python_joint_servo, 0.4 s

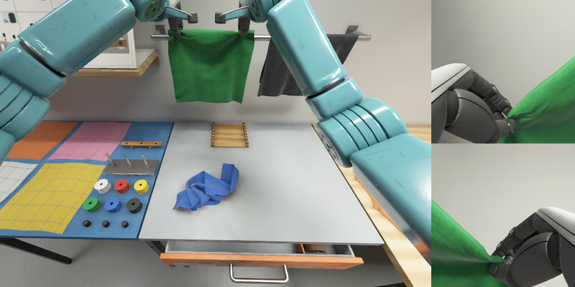R joints 91 2 -37 67 7 -73 35, 757 -79 1176, 58 0 -82, 82 -1 58, 0, tips 15 41 123, 21 55 124, 4 56 124. L joints 105 19 -68 70 32 -64 51, 760 111 1176, 57 -1 -82, -82 1 -57, 0, tips 14 -42 122, 21 -55 125, 4 -56 124. Torso joints 235. Base. Head 0 45. Camera 180 0 1291, 71 0 -71, 0 -100 0
right.servo_j([1.595, 0.039, -0.644, 1.176, 0.116, -1.274, 0.608])
right.gripper.move(0.000)
right.move_thumb(0.015, 0.041, 0.123)
right.move_index(0.021, 0.055, 0.124)
right.move_middle(0.004, 0.056, 0.124)
left.servo_j([1.841, 0.325, -1.184, 1.219, 0.554, -1.120, 0.897])
left.gripper.move(0.000)
left.move_thumb(0.014, -0.042, 0.122)
left.move_index(0.021, -0.055, 0.125)
left.move_middle(0.004, -0.056, 0.124)
torso.move(0.235)
base.move(0.000, 0.000, 0.000)
head.move(0.001, 0.785)

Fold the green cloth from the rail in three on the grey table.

right.servo_j([1.597, 0.039, -0.642, 1.181, 0.118, -1.283, 0.607])
right.move_thumb(0.017, 0.051, 0.119)
right.move_index(0.020, 0.048, 0.122)
right.move_middle(0.004, 0.053, 0.123)
left.servo_j([1.844, 0.330, -1.180, 1.228, 0.558, -1.128, 0.895])
left.gripper.move(0.001)
left.move_thumb(0.017, -0.051, 0.119)
left.move_index(0.020, -0.045, 0.121)
left.move_middle(0.004, -0.053, 0.123)
head.move(0.003, 0.784)
